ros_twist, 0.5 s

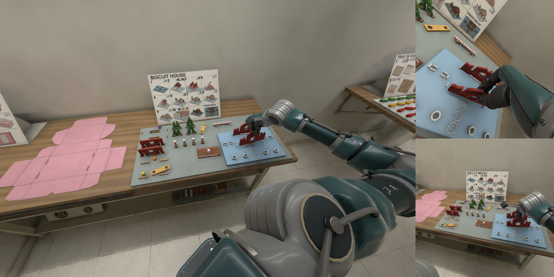R 304 -559 127, -4 -5 -100, 84 -54 -1, 3, tips 15 35 125, 25 52 126, 6 55 125, -10 42 58, -22 41 53. Base. Head -43 49. Camera 107 -59 629, 48 -45 -75, -68 -73 0

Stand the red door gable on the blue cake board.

twist: {linear: {x: 0.007, y: -0.004, z: -0.007}, angular: {x: -0.04, y: -0.04, z: -0.18}}
gripper: {position: 0.000}
thumb: {thumb_x: 0.000, thumb_y: 0.000, thumb_z: 0.000}
index: {index_x: 0.000, index_y: 0.000, index_z: 0.000}
middle: {middle_x: 0.000, middle_y: 0.000, middle_z: 0.000}
ring: {ring_x: 0.000, ring_y: 0.000, ring_z: 0.000}
little: {little_x: 0.000, little_y: 0.000, little_z: 0.000}
cmd_vel: {linear: {x: 0.000, y: 0.000}, angular: {z: 0.000}}
head: {pan: 0.00, tilt: 0.00}
